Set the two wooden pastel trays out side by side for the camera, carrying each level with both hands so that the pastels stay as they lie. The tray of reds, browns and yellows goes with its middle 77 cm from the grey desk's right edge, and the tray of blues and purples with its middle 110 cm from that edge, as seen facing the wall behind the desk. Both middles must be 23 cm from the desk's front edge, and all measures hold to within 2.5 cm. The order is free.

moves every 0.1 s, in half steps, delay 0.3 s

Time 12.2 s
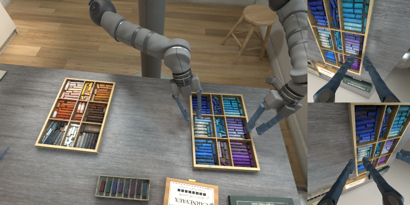C558 R542667339532585459595469509027e455609417 L596667326472593476596525488029e619595424

hold
R500516500 L500516500
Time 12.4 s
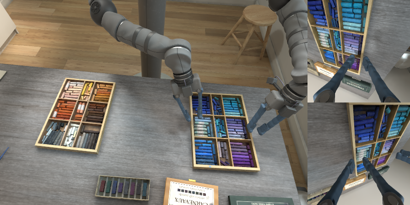C558 R542667339532585458595469509027e455609417 L597667326473593477596525488029e619595424

R502532499 L502532499
R502548499 L503548500
R502552499 L503554500
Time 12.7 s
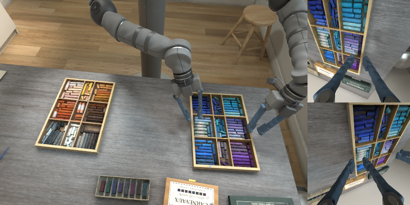C558 R542667339532585458595469509027e455609417 L597667326473593477596525488029e619595424

R500544500 L503546500
R500532500 L500532500
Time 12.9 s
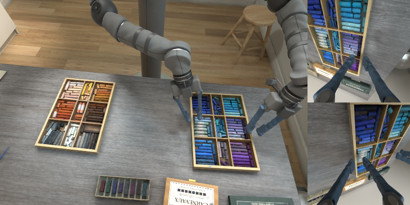C558 R542670339532585458595469509027e457610418 L597671326473593477596525488029e617597424

L502516499
hold
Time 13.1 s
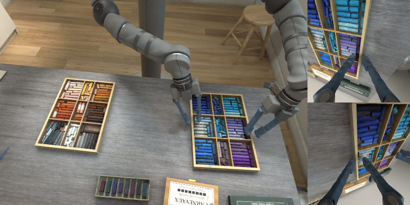C558 R542675339532585459595469509027e458611419 L597676326473593477596525488029e616598423

hold
hold
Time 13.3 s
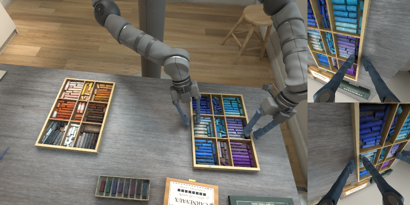C558 R542676339532585458595469510027e458612420 L597677326473593477596525488029e615599423

hold
R500500500500500500473 L500500500500500500471
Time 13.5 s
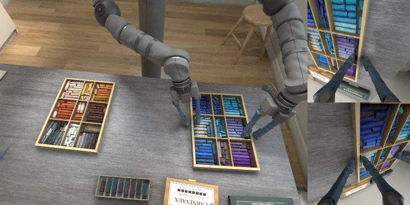C558 R542677339532585458595469510027e458612420 L597677326473593477596525488029e615599423

hold
hold
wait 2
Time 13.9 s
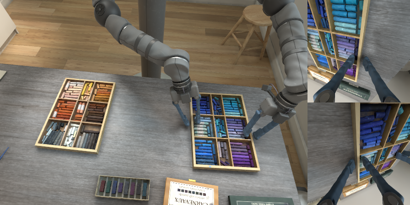C558 R542677339532585458595469510027e458612420 L597677326473593477596525488028e615599423

R500500500
hold
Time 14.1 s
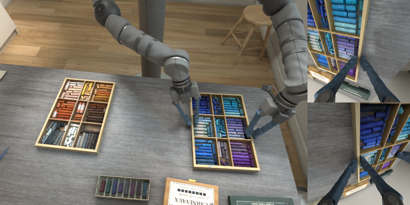C558 R542677339532585458595469509009e458612420 L597677326473593477596525488008e615599423

R500498500 L501498502
R500492500 L500492500
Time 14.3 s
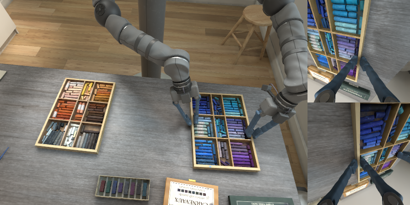C558 R542677339532585458595469509009e458612420 L597677326473593477596525489008e615599423

R500484500 L501484502
R500472500 L500474500
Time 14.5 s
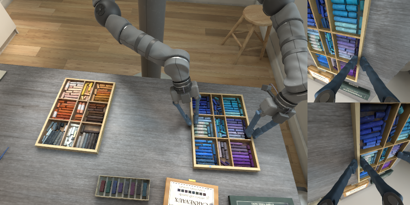C558 R542677339532585458595469509009e459612420 L597677326473593477596525489008e615599423

R500464500e486486488 L500464500
R500462500 L500462500
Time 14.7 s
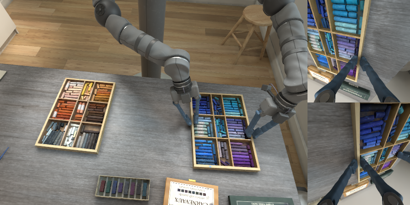C558 R542676339532585458595469509008e458612420 L597677326473593477596525489008e616599423

R500464500 L500462500
R500472503 L500472500
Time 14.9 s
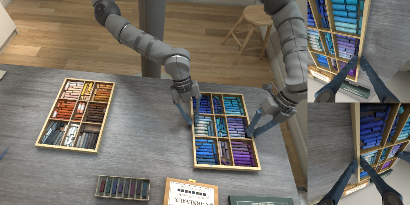C558 R542673338531585458595469509008e458611419 L597674326473594477596525489008e616598423

L500482500
hold
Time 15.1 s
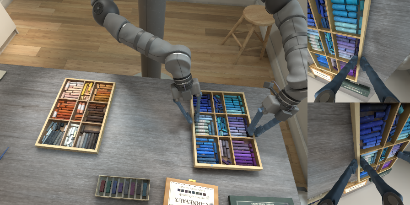C558 R542671338531585458595469509008e457610418 L597672326473594477596525489008e617597424

R500494500
hold
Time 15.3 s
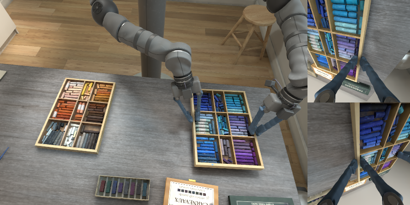C558 R542669339531585458595469509008e456609418 L597670326473594477596525489008e618596424

hold
hold
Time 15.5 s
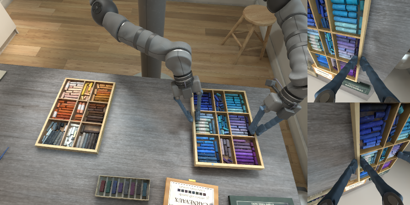C558 R542669339531585458595469509008e456609418 L597670326473593477596525489008e618596424

R497496502 L497496502
R491498502 L491496502
R475498504 L475496504498502501500e504496502
R458498508 L458498505e504498502
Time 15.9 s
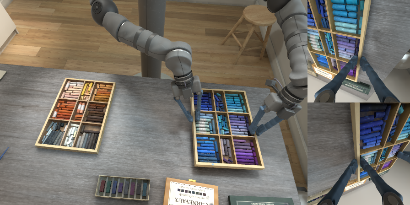C558 R542669338531585458595469509008e456609418 L597670326473593477596525489008e618596424

R435498511 L435496508498504501500
R417498515502500499500 L416496511
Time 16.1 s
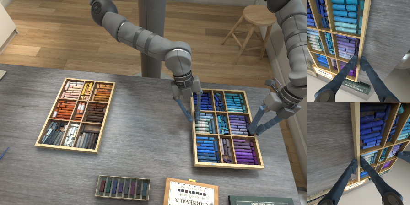C558 R540669339531585458595470509008e455610418 L595670326473593476596525489008e618596424

R400498519 L399496512500506500500
R390498519502500499500 L390498513
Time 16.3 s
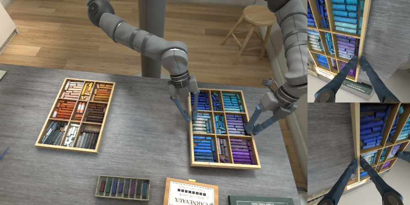C558 R537669339531585458595470509008e450611418 L592670327473593476596525489008e618596424

R384498518502500499500 L385498513
R384498518502502499500 L383498514500504503500
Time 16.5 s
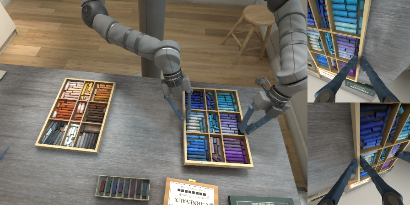C558 R527669341531585458595469508008e442614418 L582670328473593476596525488008e618597424

R383498520e389508525 L383496514500506503500
R383498520500502500500e392504528 L383496514
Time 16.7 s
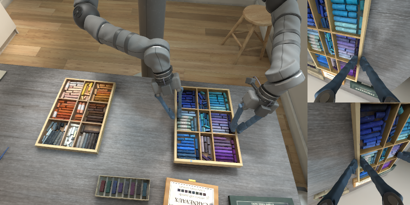C558 R518669342531585458595469508009e433616420 L573670329473593477596524487008e616598423

R383498520e394500531 L383496514
R384498518500502500500e398498536 L383496514500506500500
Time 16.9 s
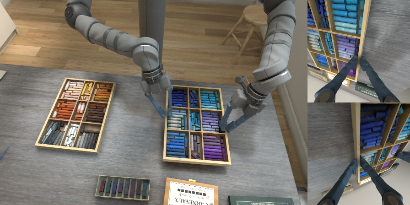C558 R511669344531585458595469507009e425617422 L566670329473593477596525487008e614599422

R391496518e406496537 L390496513
R401498517e418494535 L399498512
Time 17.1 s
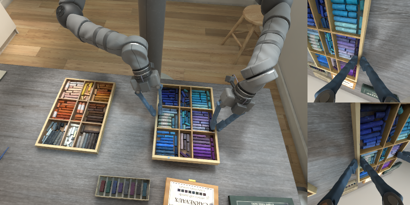C558 R500669345530585457595469506009e416617424 L554670331472593477596525486008e611600420

R420506515e435496531 L419504511
R439514510500500500500e454500526 L439514507
